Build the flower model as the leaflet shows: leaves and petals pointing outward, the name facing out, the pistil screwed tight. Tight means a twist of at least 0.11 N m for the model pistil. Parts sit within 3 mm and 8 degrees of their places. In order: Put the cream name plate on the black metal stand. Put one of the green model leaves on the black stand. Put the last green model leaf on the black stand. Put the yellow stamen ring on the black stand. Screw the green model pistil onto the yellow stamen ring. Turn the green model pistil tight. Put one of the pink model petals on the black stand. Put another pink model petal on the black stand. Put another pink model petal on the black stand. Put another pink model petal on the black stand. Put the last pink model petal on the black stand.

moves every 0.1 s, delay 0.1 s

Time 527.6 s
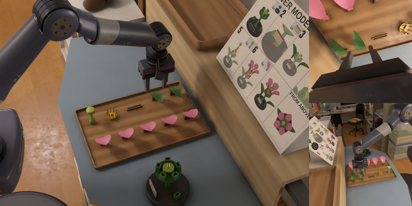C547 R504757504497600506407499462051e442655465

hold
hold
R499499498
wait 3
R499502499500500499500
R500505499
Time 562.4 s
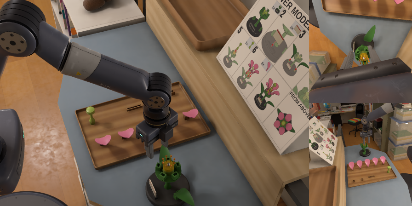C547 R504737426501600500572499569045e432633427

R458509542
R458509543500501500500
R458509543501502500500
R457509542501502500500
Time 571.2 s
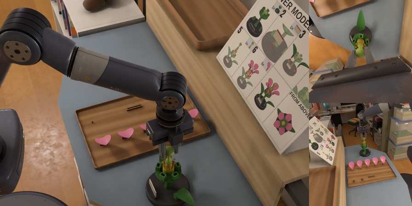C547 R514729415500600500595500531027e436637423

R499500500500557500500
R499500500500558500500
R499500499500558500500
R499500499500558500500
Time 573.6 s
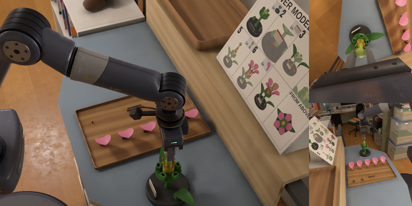C547 R514729415501600501485499599036e436637422

R499500499500498500500
R499500499500488500500
R499499500500476500500
R499499500501463500500
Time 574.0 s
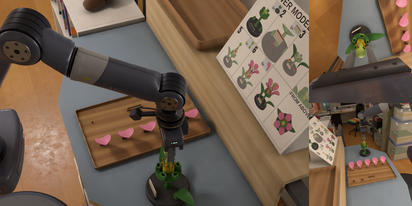C547 R514729415500600501478499598036e436637422

R499499500501451500500
R499499499500446500500
R500499500500446499500
R500500500500447499500
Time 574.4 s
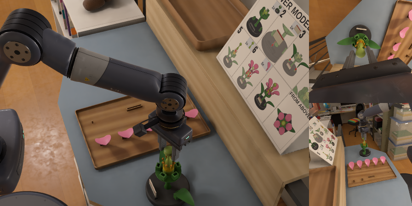C547 R514729415500600502422499562036e436637422

R499500500500445500500
R499499500500446500500
R499499500500446499500
R499499499500446499500
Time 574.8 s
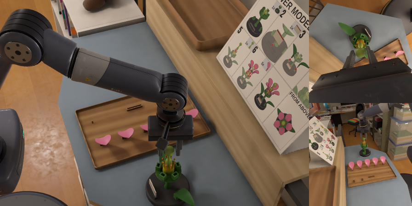C547 R514729416499600502401500486036e437637422

R499499499500445500500
R499499500500447500500
R499499500500447500500
R499499500500446500500
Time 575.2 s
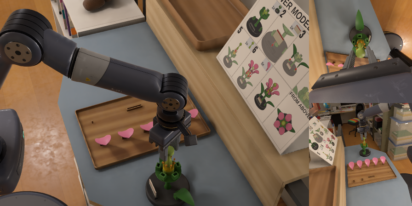C547 R514729415499600501443501418036e437637422

R499500500500445500500
R499500500500447499500
R499499499500446499500
R499499499500446500500
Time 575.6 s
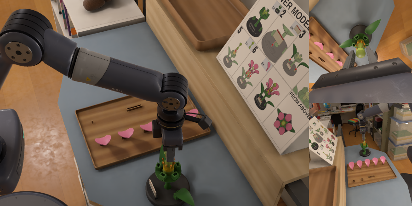C547 R514729416499600501520501402036e437637422

R499499500500445500500
R499499500500445500500
R499499500500445499500
R499499500500446499500
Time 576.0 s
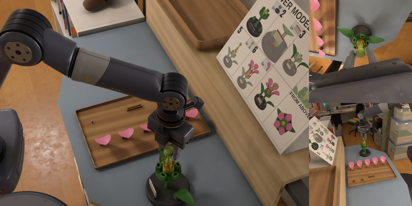C547 R514729415499600501585501448036e437637422

R499499500500446500500
R499499500500445500500
R499500500500446500500
R499499499500446500500
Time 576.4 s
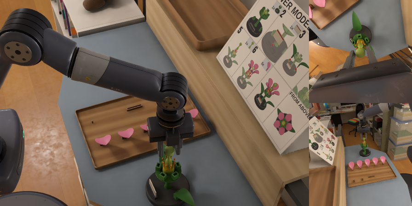C547 R514729416499600501596500527036e437637422

R499499499500447500500
R499499500501457500500
R499500500501469500487
R499500500500483499500
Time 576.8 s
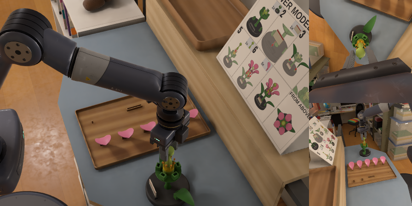C547 R514729415499600501553500585036e437637422

R499499500500494499500
R499499500
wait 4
R498498500
hold
hold
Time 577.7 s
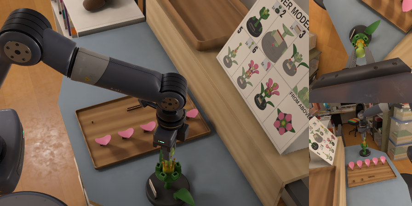C547 R514729415500600501539499592027e436637422

R498498501500511500500
R498498501500525500500
R498498501500539500500
R498498500500549500500
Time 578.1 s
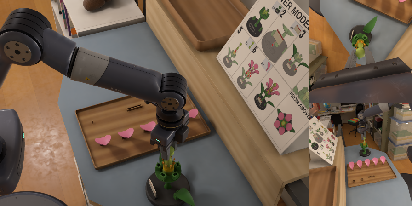C547 R514729415500600501560499580027e436637422

R498498500500554500500
R498498501500555501500
R498498501500554501500
R498498501500555500500
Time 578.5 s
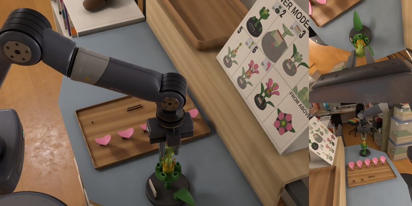C547 R514729415500600501599500513027e436637422

R498498501501556500500
R499498501501555501500
R499498501500554501500
R498498501500555500500
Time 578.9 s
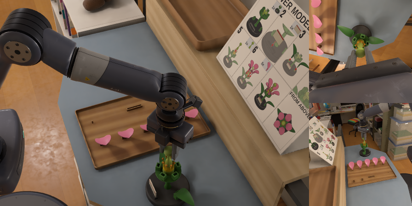C547 R514729415500600501577501436027e436637422

R499498501501556500500
R499498501501555500500
R499498501500553500500
R499498500500555500500
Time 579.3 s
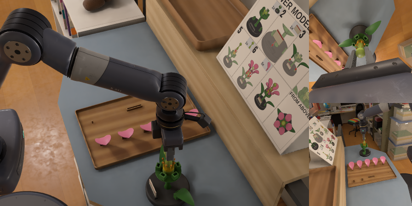C547 R514729415500600500505500400027e436637422

R499498500501555500500
R499499500501554500500
R499498500500554500500
R499498500500554500500
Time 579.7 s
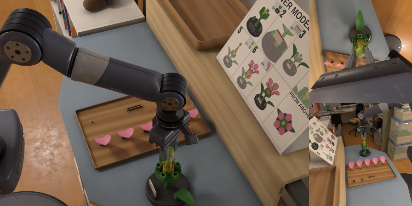C547 R514730415500600501430500428027e436637422

R499498500500554500500
R498498500500554500500
R498498500500554500500
R498499500500555500500
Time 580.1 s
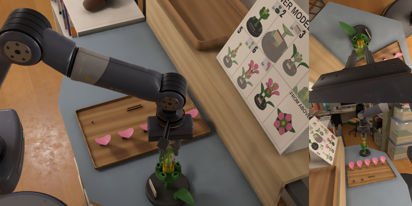C547 R514730416500600501400500502027e436637422

R498498500500554500500
R498498500500554500500
R498498500500554500500
R498498500501552500500
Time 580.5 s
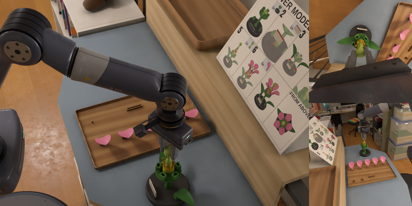C547 R514730415500600501434500575027e436637422

R498498500501542500500
R498498500500531501510
R498498500500517501509
hold
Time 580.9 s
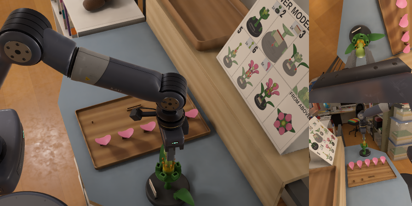C547 R514729416500600501484499599032e436637422

R499500500
R500500500500498500500
R499500500500489500500
R499499500500476500500
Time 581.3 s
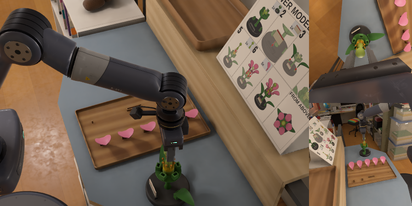C547 R514729416499600501483499598036e436637422

R499499500500461500500
R499499500501449499500
R499500500501444499500
R499499499500443500500
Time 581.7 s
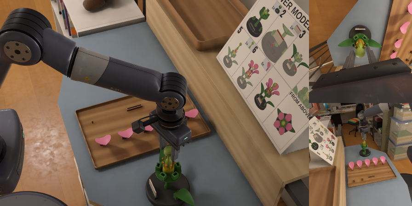C547 R514729416500600501428499569036e436637422

R499499499500444500500
R499499500500443500500
R499499500500445499500
R499499500500445499500
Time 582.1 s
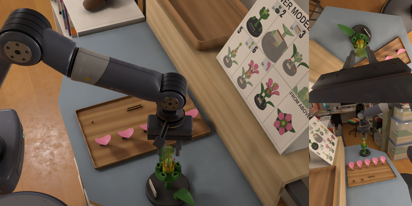C547 R514729416499600501400500491036e436637422

R499499499500444500500
R499500499500444500500
R499500500500443500500
R499499500500444500500
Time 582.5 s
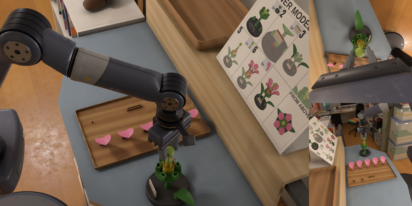C547 R514729416500600501440501420036e436637422

R499499500500445500500
R499499500500445500500
R499499500500444500500
R499499500500444499500
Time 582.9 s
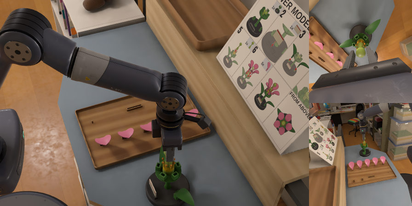C547 R514729416499600501520501402036e436637422

R499499499500444499500
R499499499500444500500
R499500500500445500500
R499500500500443500500
